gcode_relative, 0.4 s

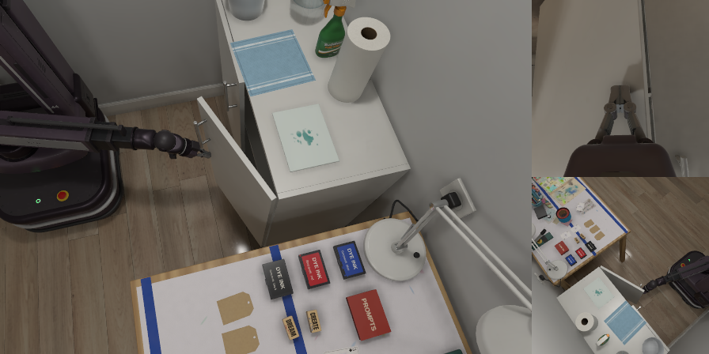R 248 680 461, 11 70 -71, -99 15 0, 0. Camera 851 691 1696, -35 14 -93, 25 97 5

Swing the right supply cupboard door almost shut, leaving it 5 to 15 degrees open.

G91 G1 X-11.7 Y32.8 Z-0.7 A0.1 B-0.1 C-2.7 S0.0
